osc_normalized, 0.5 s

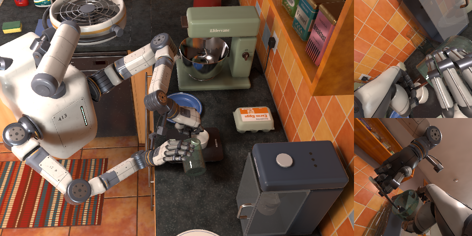R 498 195 144, 88 47 2, 6 -16 99, 66, tips 17 6 124, 21 88 125, 4 88 125, -13 88 122, -28 83 109. L 438 266 137, -3 17 -99, -75 -65 -8, 0, tips 18 -36 106, 19 -56 108, 5 -36 96, -11 -38 90, -21 -40 52. Camera 921 -368 1112, -44 50 -75, 75 66 1

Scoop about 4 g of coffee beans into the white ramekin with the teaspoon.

[-0.010, 0.008, 0.024, -0.047, -0.055, -0.001, -0.08, 0.000, 0.000, 0.000, 0.000, 0.000, 0.000, 0.000, 0.000, 0.000, 0.000, 0.000, 0.000, 0.000, 0.000, 0.000, 0.023, -0.014, -0.016, -0.014, -0.011, -0.008, 1.00, 0.000, 0.000, 0.000, 0.000, 0.000, 0.000, 0.000, 0.005, 0.006, 0.006, 0.018, 0.000, 0.000, 0.000, 0.000]
